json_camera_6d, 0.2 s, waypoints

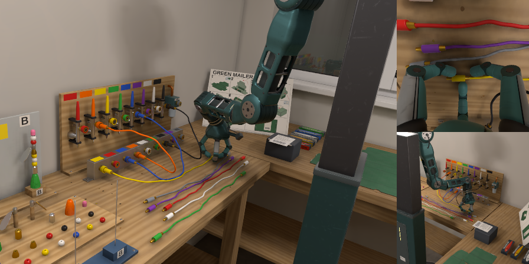R 61 106 1412, -11 94 32, -87 7 -49, 31, tips 0 -23 137, 21 12 137, -21 12 137. Base. Camera 1403, 10 -94 -32
{"arm": {"position": [0.061, 0.106, 1.412], "rotation": [0.481, 0.334, -0.811, -0.870, 0.066, -0.489], "gripper": 0.031, "thumb": [0.000, -0.023, 0.137], "index": [0.021, 0.012, 0.137], "middle": [-0.021, 0.012, 0.137]}, "base": [0.000, 0.000, 0.000]}

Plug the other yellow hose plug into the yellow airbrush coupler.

{"arm": {"position": [0.060, 0.110, 1.413], "rotation": [0.481, 0.335, -0.810, -0.870, 0.066, -0.489], "gripper": 0.031, "thumb": [0.000, -0.023, 0.137], "index": [0.021, 0.012, 0.137], "middle": [-0.021, 0.013, 0.137]}, "base": [0.000, 0.000, 0.000]}
